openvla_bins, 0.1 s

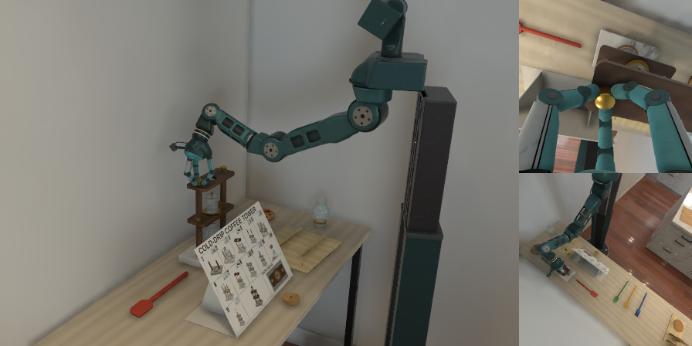R -216 29 2076, -2 93 35, 66 -25 71, 18, tips 0 -18 150, 15 8 150, -15 9 151. Base. Camera 1094, 3 -94 -35

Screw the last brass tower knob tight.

128 127 128 127 166 142 6 128 128 128 128 128 128 128 128 128 128 128 128
